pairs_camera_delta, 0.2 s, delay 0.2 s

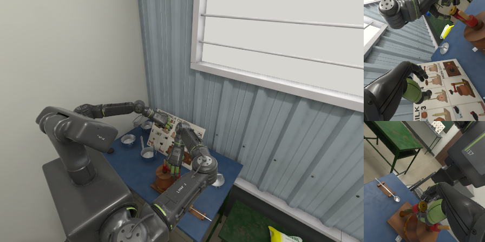R -22 261 913, -2 82 57, -36 53 -77, 35, tips 15 22 124, 23 71 126, 6 71 126, -10 40 66, -22 39 59. L -100 45 1107, 31 49 81, -88 -18 44, 32, tips 15 -23 124, 23 -70 125, 7 -70 126, -10 -40 66, -22 -39 60. Base. Camera 961, 2 -81 -58

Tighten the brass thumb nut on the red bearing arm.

R: position x=+0 y=+1 z=+2 rotation rx=+0.0 ry=+0.3 rz=+0.0 grip=+1 thumb thumb_x=+0 thumb_y=+0 thumb_z=+0 middle middle_x=+0 middle_y=+0 middle_z=+0 ring ring_x=+0 ring_y=+0 ring_z=+0 little little_x=+1 little_y=+1 little_z=-1 | L: position x=+0 y=+0 z=+0 grip=+1 thumb thumb_x=+0 thumb_y=+0 thumb_z=+0 index index_x=+0 index_y=+0 index_z=+0 middle middle_x=+0 middle_y=-1 middle_z=+0 ring ring_x=+0 ring_y=+0 ring_z=+0 little little_x=+1 little_y=+0 little_z=+0 | base forward=+0 left=+0 turn_left=+0.0
